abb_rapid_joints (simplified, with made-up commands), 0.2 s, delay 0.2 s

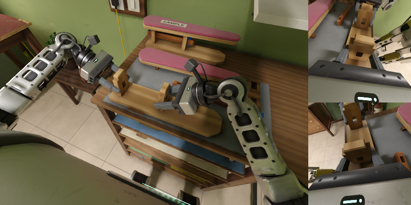R joints 25 9 -40 107 -121 74 -35, 377 101 864, 3 82 -57, 100 -4 -1, 58. L joints 10 49 -3 94 -70 93 -80, 384 257 869, -3 -87 -49, -100 4 -1, 58. Torso joints 368. Base. Head 21 55. Camera 107 26 1231, 54 21 -81, 36 -93 0
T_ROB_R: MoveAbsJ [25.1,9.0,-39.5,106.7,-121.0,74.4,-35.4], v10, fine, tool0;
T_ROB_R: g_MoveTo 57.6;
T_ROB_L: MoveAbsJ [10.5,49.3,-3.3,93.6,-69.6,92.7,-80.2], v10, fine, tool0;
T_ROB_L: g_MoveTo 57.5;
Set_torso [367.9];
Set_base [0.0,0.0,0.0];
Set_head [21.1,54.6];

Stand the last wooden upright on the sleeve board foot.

T_ROB_R: MoveAbsJ [25.2,9.0,-39.8,106.9,-121.4,74.6,-35.1], v20, fine, tool0;
T_ROB_R: g_MoveTo 79.6;
T_ROB_L: MoveAbsJ [10.3,49.3,-3.1,93.8,-69.4,92.6,-80.1], v10, fine, tool0;
T_ROB_L: g_MoveTo 79.5;
Set_base [0.2,0.0,0.0];
Set_head [20.9,54.4];
